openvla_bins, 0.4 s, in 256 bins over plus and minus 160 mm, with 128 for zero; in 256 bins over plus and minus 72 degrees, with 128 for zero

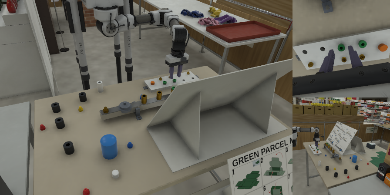R 155 -119 1123, -2 80 60, -91 24 -35, 37. Base. Camera 1482, 2 -80 -60

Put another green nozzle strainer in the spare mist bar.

128 139 137 128 128 128 85 128 128 128
